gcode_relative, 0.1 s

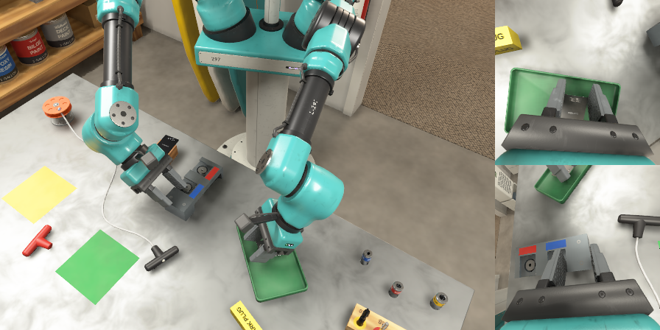R 804 -99 53, 23 71 -66, 93 -37 -8, 41. L 885 104 29, 22 -49 -84, -91 -42 0, 39. Camera 1279 156 765, -63 -12 -77, -18 98 0

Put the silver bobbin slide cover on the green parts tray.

T1 G91 G1 X0.0 Y-0.1 Z0.0 A0.0 B0.0 C0.0 S31.5
T2 G91 G1 X0.0 Y-0.1 Z0.0 A0.0 B0.0 C0.0 S28.7
